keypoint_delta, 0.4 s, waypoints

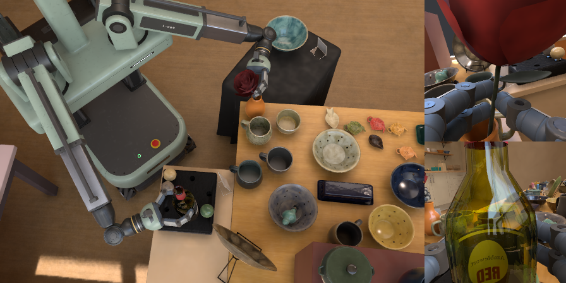R -145 1240 305, 91 0 42, 42 -1 -91, 63, tips 0 -42 145, 12 38 146, -12 38 146. L 92 1253 720, -27 8 -96, -93 23 28, 0, tips 0 7 145, 12 -8 147, -12 -10 146. Camera 1988, -4 92 39, 100 4 0

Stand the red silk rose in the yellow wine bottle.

R500499500505499487493500515t500538490i500465490m500465490 L474352489502501499502503500t500488494i500511495m500508497
